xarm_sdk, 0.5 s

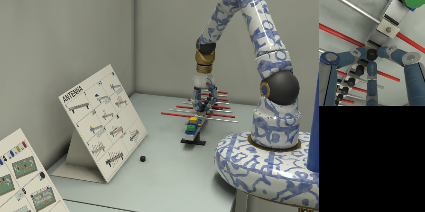R 352 -357 93, 3 -7 -100, 100 0 3, 20, tips 0 -18 146, 16 9 146, -15 9 145. Base. Camera 33 1409 713, 25 -91 -33, -96 -27 2
arm.set_servo_cartesian([351.9, -357.4, 93.0, 178.3, 4.1, 89.6])
arm.set_gripper_position(123)
arm.move_thumb(0.0, -18.4, 145.5)
arm.move_index(16.4, 9.0, 145.6)
arm.move_middle(-15.1, 9.2, 144.9)
base.move(0.0, 0.0, 0.0)

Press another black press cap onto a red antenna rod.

arm.set_servo_cartesian([351.8, -357.3, 93.0, 178.3, 4.1, 89.6])
arm.set_gripper_position(97)
arm.move_thumb(0.0, -16.6, 146.3)
arm.move_index(14.2, 8.2, 146.4)
arm.move_middle(-13.7, 7.4, 146.6)
base.move(0.0, 0.1, 0.0)
